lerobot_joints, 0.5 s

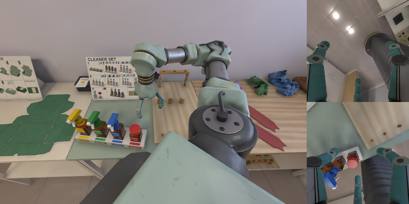R joints 78 75 -71 138 -127 120 42, 317 -333 229, 0 0 -100, -94 35 0, 103, tips 0 -60 147, 51 30 147, -51 30 147. L joints 141 85 -114 124 -126 141 -74, 303 429 349, 0 0 -100, 50 -87 0, 142, tips 0 82 147, 71 -41 147, -71 -41 147. Torso joints 421. Base. Head -52 47. Camera 72 -63 656, 41 -53 -74, -79 -61 0
{"right_j1.pos": 77.9, "right_j2.pos": 75.4, "right_j3.pos": -71.0, "right_j4.pos": 137.8, "right_j5.pos": -127.3, "right_j6.pos": 119.5, "right_j7.pos": 41.8, "right_grip.pos": 72, "right_thumb_x.pos": 0.0, "right_thumb_y.pos": -59.8, "right_thumb_z.pos": 146.9, "right_index_x.pos": 51.5, "right_index_y.pos": 29.6, "right_index_z.pos": 146.8, "right_middle_x.pos": -51.4, "right_middle_y.pos": 29.5, "right_middle_z.pos": 146.9, "left_j1.pos": 140.5, "left_j2.pos": 84.9, "left_j3.pos": -113.8, "left_j4.pos": 123.6, "left_j5.pos": -125.8, "left_j6.pos": 141.1, "left_j7.pos": -73.6, "left_grip.pos": 100, "left_thumb_x.pos": 0.0, "left_thumb_y.pos": 82.0, "left_thumb_z.pos": 146.6, "left_index_x.pos": 71.1, "left_index_y.pos": -41.0, "left_index_z.pos": 146.5, "left_middle_x.pos": -71.1, "left_middle_y.pos": -41.0, "left_middle_z.pos": 146.5, "t1.pos": 421.2, "forward.pos": 0.0, "left.pos": 0.0, "turn_left.pos": 0.0, "pan.pos": -52.1, "tilt.pos": 47.3}

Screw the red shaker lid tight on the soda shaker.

{"right_j1.pos": 79.4, "right_j2.pos": 76.9, "right_j3.pos": -70.6, "right_j4.pos": 137.0, "right_j5.pos": -126.5, "right_j6.pos": 121.0, "right_j7.pos": 39.0, "right_grip.pos": 84, "right_thumb_x.pos": 0.0, "right_thumb_y.pos": -67.8, "right_thumb_z.pos": 146.8, "right_index_x.pos": 59.0, "right_index_y.pos": 34.0, "right_index_z.pos": 146.6, "right_middle_x.pos": -59.1, "right_middle_y.pos": 34.1, "right_middle_z.pos": 146.7, "left_j1.pos": 140.5, "left_j2.pos": 84.8, "left_j3.pos": -113.9, "left_j4.pos": 123.6, "left_j5.pos": -125.8, "left_j6.pos": 141.1, "left_j7.pos": -73.6, "left_grip.pos": 100, "left_thumb_x.pos": 0.0, "left_thumb_y.pos": 82.0, "left_thumb_z.pos": 146.6, "left_index_x.pos": 71.1, "left_index_y.pos": -41.0, "left_index_z.pos": 146.5, "left_middle_x.pos": -71.1, "left_middle_y.pos": -41.0, "left_middle_z.pos": 146.5, "t1.pos": 421.2, "forward.pos": 0.0, "left.pos": 0.0, "turn_left.pos": 0.0, "pan.pos": -51.9, "tilt.pos": 47.3}
